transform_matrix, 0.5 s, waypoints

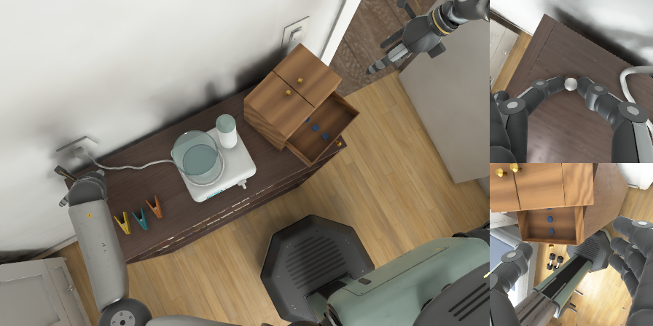R 551 -250 1320, 11 49 -87, 29 -85 -44, 85, tips 0 -52 145, 23 50 147, 0 50 147, -23 50 147. L 667 569 1079, 35 23 -91, 44 -90 -6, 10, tips 0 14 145, 23 -87 141, 0 -14 146, -23 -78 145. Camera 336 233 2208, 16 -8 -98, -46 -89 0
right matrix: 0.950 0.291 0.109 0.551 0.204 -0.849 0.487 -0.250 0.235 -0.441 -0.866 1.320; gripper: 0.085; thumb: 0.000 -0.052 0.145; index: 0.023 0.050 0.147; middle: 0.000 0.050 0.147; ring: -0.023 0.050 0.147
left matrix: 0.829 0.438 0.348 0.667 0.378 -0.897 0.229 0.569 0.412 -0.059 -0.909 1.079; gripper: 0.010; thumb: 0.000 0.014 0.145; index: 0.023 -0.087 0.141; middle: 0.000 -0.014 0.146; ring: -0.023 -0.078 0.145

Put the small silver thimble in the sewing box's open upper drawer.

right matrix: 0.950 0.291 0.109 0.550 0.204 -0.848 0.488 -0.250 0.235 -0.442 -0.866 1.320
left matrix: 0.829 0.434 0.353 0.646 0.371 -0.899 0.234 0.533 0.419 -0.063 -0.906 1.166; gripper: 0.000; thumb: 0.000 0.008 0.143; index: 0.023 -0.082 0.143; middle: 0.000 -0.004 0.142; ring: -0.023 -0.077 0.145
